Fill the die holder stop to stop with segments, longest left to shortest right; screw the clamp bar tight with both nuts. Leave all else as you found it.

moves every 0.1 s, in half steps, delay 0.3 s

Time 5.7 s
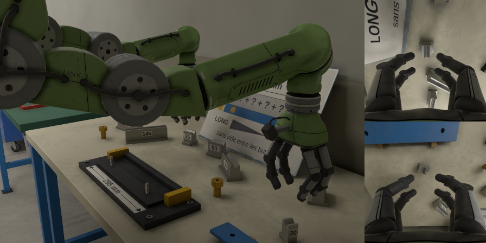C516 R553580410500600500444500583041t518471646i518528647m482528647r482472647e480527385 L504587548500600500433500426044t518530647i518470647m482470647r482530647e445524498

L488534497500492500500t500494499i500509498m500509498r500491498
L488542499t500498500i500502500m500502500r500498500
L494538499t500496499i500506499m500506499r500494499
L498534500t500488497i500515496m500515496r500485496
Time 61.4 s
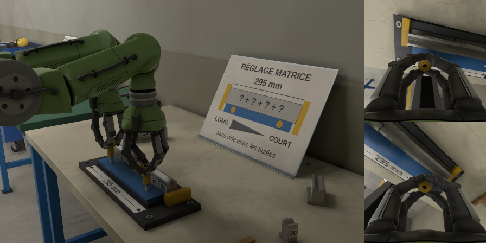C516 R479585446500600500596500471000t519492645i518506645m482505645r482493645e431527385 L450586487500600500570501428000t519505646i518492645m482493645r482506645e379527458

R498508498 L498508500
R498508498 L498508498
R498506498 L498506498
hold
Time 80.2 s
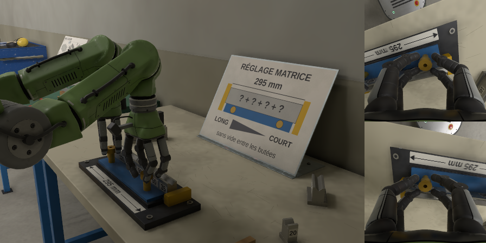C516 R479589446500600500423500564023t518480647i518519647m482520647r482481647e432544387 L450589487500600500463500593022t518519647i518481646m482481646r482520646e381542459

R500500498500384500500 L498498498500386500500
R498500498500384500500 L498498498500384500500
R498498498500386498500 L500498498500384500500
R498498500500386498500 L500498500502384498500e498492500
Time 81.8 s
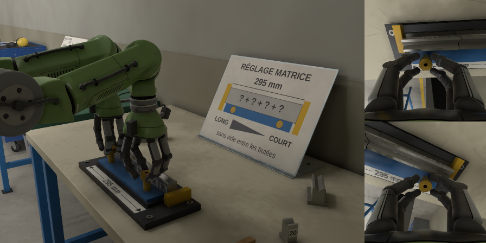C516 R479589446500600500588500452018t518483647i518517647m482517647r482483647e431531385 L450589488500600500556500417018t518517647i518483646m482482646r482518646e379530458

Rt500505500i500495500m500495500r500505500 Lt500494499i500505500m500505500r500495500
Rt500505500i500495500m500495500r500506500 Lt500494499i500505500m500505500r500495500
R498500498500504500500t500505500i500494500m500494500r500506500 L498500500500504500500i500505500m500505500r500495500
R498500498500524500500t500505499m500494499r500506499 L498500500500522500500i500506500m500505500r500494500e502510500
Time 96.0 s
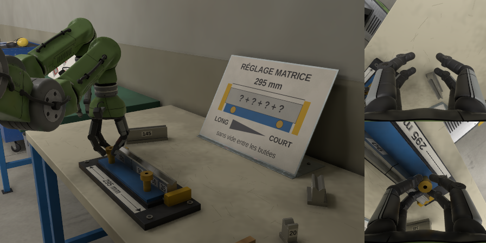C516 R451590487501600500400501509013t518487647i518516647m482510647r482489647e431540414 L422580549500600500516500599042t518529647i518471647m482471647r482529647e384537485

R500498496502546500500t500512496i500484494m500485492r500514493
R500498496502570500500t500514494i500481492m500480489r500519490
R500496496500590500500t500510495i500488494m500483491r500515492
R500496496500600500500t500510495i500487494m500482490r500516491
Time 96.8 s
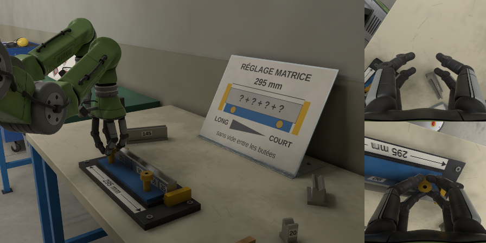C516 R451590488500600500431500573002t519491645i518508644m482507647r482496645e431541414 L422580549500600500516500599042t518529647i518471647m482471647r482529647e384537485

R499496494500600500500t499510496i500490495m500479490r500515492
R498494498500576500500
R498494498500552500500
R498494498502538500500t499512495i500493496m500476489r500511494
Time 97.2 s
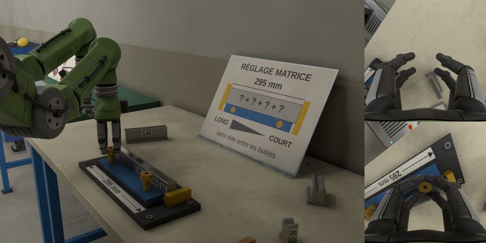C516 R451590487500600500499500600000t519494644i518503643m482506646r482500644e431543414 L422580549500600500516500599042t518529647i518471647m482471647r482529647e384537485

R498492498502536500500m500475488
R498492498500538500500t499513494
R498498498500498500500i500492495r500511493
Rt499514493m500474487
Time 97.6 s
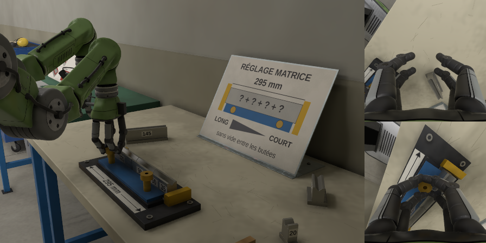C516 R451590487500600500540500592000t519491646i518500642m482509647r482502643e431544414 L422580549500600500516500599042t518529647i518471647m482471647r482529647e384537485

hold
Rt499513494
hold
hold
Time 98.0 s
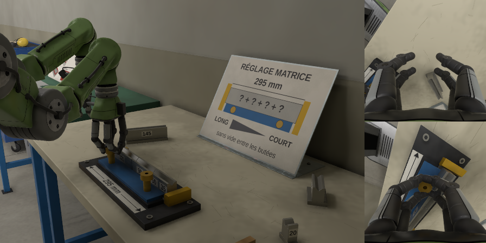C516 R451590487500600500544500590000t519492646i518501642m482508648r482502644e431544414 L422580549500600500516500599042t518529647i518471647m482471647r482529647e384537485

R498498496500508500500
R498498496500518500500r500513493
R498498496500522500500m500474487
R498498496500524500500
R498498496500498500500
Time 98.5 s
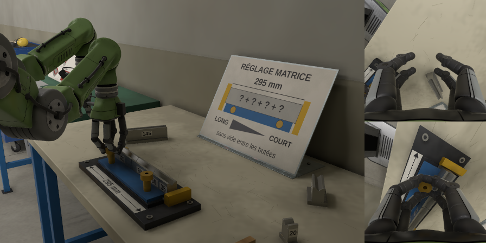C516 R451590487500600500548500588000t519492646i518501642m482509648r482502643e431544415 L422580549500600500516500599042t518529647i518471647m482471647r482529647e384537485

Rt499515493
hold
hold
R500498498
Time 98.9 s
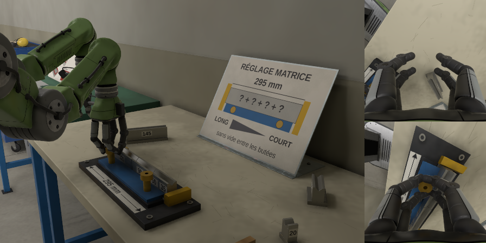C516 R451590487500600500551500586000t519493646i518501642m482511649r482503643e431544415 L422580549500600500516500599042t518529647i518471647m482471647r482529647e384537485

Rm500471485
Rt499509495i500496498m500478489r500506496
R500496498t499498498i500508502m500493495r500492501
Rt499489500i500518504m500507497r500479503
R498492496t499487501i500521505m500511499r500476504
R498476496t500488501i500526506m500511500r500472505
R500456496t500501500i500523507m500505501r500474506
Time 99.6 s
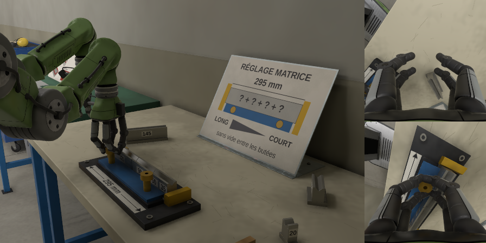C516 R451590487500600500551500586000t519492646i518501642m482510648r482502643e431544415 L422580549500600500516500599042t518529647i518471647m482471647r482529647e384537485

R509436491t500499500i500528505m500506500r500469505
R519436476t500494500i500516501m500509500r500484501
R541448456t500486500i500511500m500514500r500490500
R563466434t500483500i500509499m500516500r500492499
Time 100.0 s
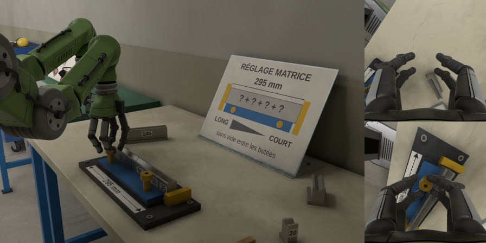C516 R451586488500600500551500586022t518479647i518517646m482519647r482483646e431543415 L422580549500600500516500599042t518529647i518471647m482471647r482529647e384537485

R577476420
R581480414
R582482412
R581482414
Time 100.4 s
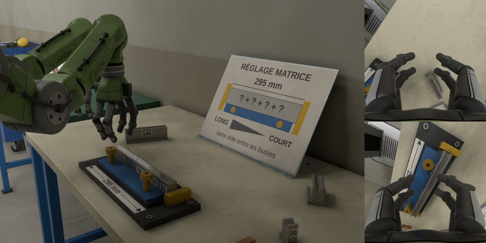C516 R457576481500600501551499586046t518471647i518533647m482529647r482467647e434540411 L422580549500600500516500599042t518529647i518471647m482471647r482529647e384537485

R579482416
R579480416
R577482420
R570484427
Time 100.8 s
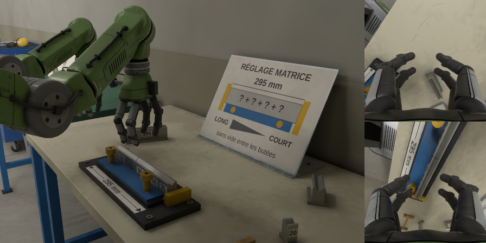C516 R476571462500600501552499586060t518462647i518538647m482537647r482462646e438537400 L422580549500600500516500599042t518529647i518471647m482471647r482529647e384537485

R552488443
R532492461
R516494480
R505498490
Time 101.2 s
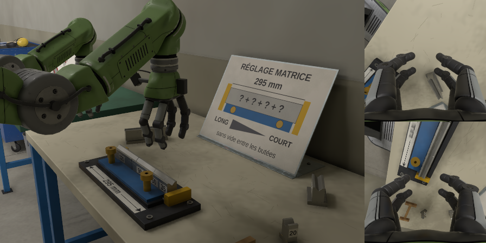C516 R492567446500600501552500586060t518462647i518538647m482537647r482462646e442533394 L422580549500600500516500599042t518529647i518471647m482471647r482529647e384537485

hold
hold
hold
hold
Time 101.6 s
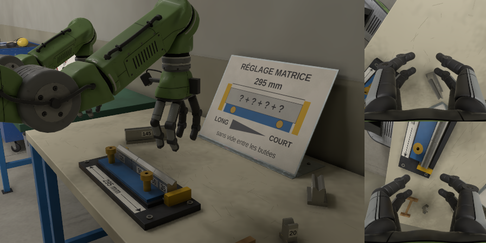C516 R497566441500600500552500586060t518462647i518538647m482537647r482462646e444531392 L422580549500600500516500599042t518529647i518471647m482471647r482529647e384537485

hold
hold
hold
hold
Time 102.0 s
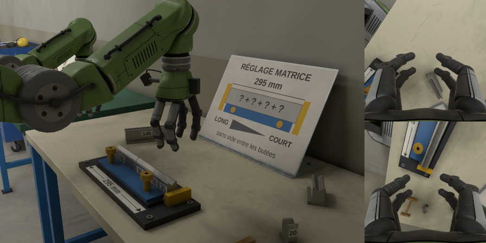C516 R497566441500600500552500586060t518462647i518538647m482537647r482462646e444531392 L422580549500600500516500599042t518529647i518471647m482471647r482529647e384537485

hold
hold
hold
hold
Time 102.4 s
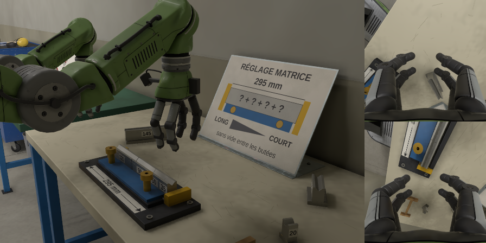C516 R497566441500600500552500586060t518462647i518538647m482537647r482462646e444531392 L422580549500600500516500599042t518529647i518471647m482471647r482529647e384537485

done
